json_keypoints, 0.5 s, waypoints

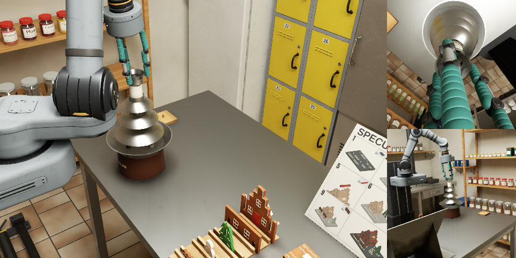R 437 198 1223, 13 3 -99, 7 -100 -3, 54. Base. Camera -31 -774 1748, 47 68 -56, 82 -57 1
{"arm": {"points": [421.4, 193.9, 1341.8, 434.4, 234.8, 1223.8, 439.8, 161.3, 1221.9]}, "base": [0.0, 0.0, 0.000]}

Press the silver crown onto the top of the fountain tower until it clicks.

{"arm": {"points": [422.2, 194.2, 1334.5, 435.5, 230.6, 1216.4, 440.2, 166.2, 1214.8]}}
